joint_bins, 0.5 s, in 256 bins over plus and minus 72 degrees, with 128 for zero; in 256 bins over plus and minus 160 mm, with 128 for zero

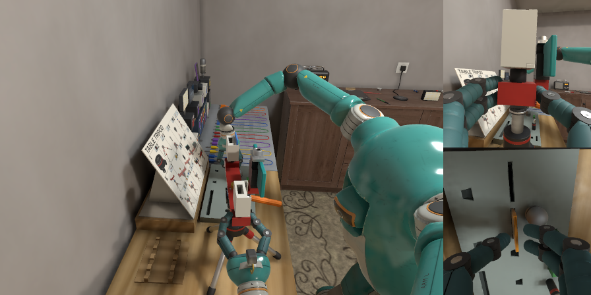R joints 120 83 -123 90 -66 64 19, 487 -419 80, -11 1 -99, -99 0 11, 16, tips 0 -17 145, 12 16 146, -12 16 146. L joints 96 83 -110 115 54 64 110, 443 124 276, 18 -92 34, -98 -19 0, 35, tips 0 27 145, 12 -26 146, -12 -25 146. Torso joints 419. Base. Camera 453 655 747, 6 -88 -47, -100 -8 1

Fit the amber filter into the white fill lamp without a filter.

126 127 128 128 128 126 128 23 128 131 128 128 125 128 128 125 128 128 128 128 128 128 128 128 42 128 128 128 128 128 128 128 128 128 128 128 128 128
